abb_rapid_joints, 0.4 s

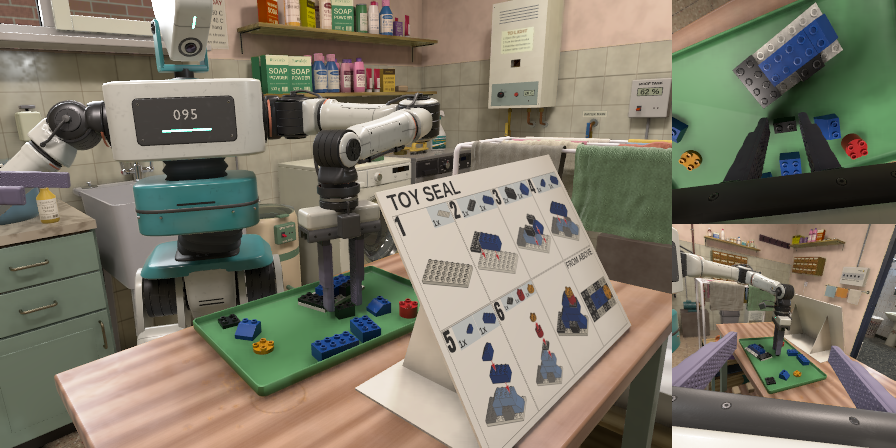R joints 17 48 4 103 -49 80 -60, 424 -192 257, 9 99 -7, 100 -9 0, 128. L joints 87 52 -94 103 -94 84 -116, 458 253 33, 0 0 -100, -22 98 0, 41. Torso joints 332. Base. Camera 1170 96 358, -95 20 -25, 22 98 -4
T_ROB_R: MoveAbsJ [17.4,47.6,3.6,103.0,-48.8,80.3,-60.2], vmax, fine, tool0;
T_ROB_R: g_MoveTo 128.0;
T_ROB_L: MoveAbsJ [87.0,52.1,-94.2,103.2,-93.5,84.0,-116.0], vmax, fine, tool0;
T_ROB_L: g_MoveTo 41.1;
Set_torso [331.6];
Set_base [0.0,0.0,0.0];

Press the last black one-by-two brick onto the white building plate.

T_ROB_L: MoveAbsJ [86.5,52.1,-94.4,103.3,-93.9,83.5,-116.0], vmax, fine, tool0;
Set_base [-0.1,0.0,0.0];
